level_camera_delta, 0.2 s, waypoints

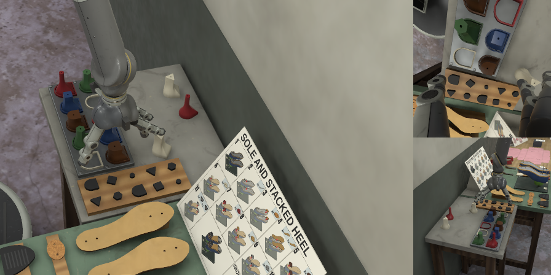R -81 1342 1156, 3 100 1, 82 -3 58, 152, tips 0 -92 176, 30 123 158, 0 90 178, -30 123 158. Base. Camera 1437, 9 74 67, 99 -12 0

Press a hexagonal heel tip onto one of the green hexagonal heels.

R501499494500497500485t500511500i500501499m500488500r500501499
